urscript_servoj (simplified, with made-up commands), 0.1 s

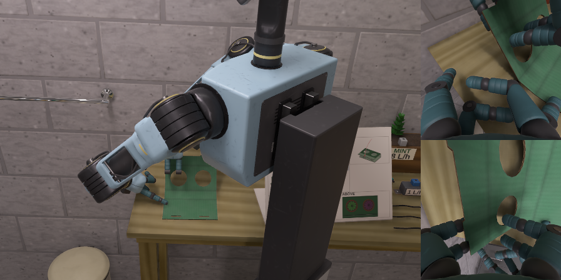R joints 81 14 -122 88 -110 63 129, 443 -70 67, 15 -14 -98, -71 67 -21, 30, tips 19 -24 109, 19 23 109, -19 23 109, -19 -23 109. L joints 42 22 -79 53 133 -41 -22, 475 -1 24, 6 -84 -54, -99 0 -11, 25, tips 19 -25 104, 19 -66 131, -19 22 85, -19 100 107. Torso joints 875. Base. Camera -484 728 927, 59 -62 -52, -71 -71 4
right: servoj([1.4204, 0.2401, -2.1361, 1.5367, -1.9253, 1.0928, 2.2428])
right: rq_move(186)
right: set_thumb([0.019, -0.024, 0.109])
right: set_index([0.019, 0.023, 0.109])
right: set_middle([-0.019, 0.023, 0.109])
right: set_ring([-0.019, -0.023, 0.109])
left: servoj([0.7256, 0.3814, -1.3835, 0.9204, 2.3229, -0.7239, -0.3772])
left: rq_move(197)
left: set_thumb([0.019, -0.025, 0.104])
left: set_index([0.019, -0.066, 0.131])
left: set_middle([-0.019, 0.022, 0.085])
left: set_ring([-0.019, 0.100, 0.107])
set_torso([0.875])
set_base([0.000, 0.000, 0.0000])

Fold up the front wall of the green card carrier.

right: servoj([1.4097, 0.2173, -2.1541, 1.5119, -1.9567, 1.0996, 2.2653])
right: rq_move(189)
right: set_thumb([0.019, -0.022, 0.109])
right: set_ring([-0.019, -0.023, 0.108])
left: servoj([0.6751, 0.3777, -1.3307, 0.9192, 2.3313, -0.6901, -0.5132])
left: set_ring([-0.019, 0.085, 0.120])
set_torso([0.874])
set_base([0.000, 0.000, 0.0003])
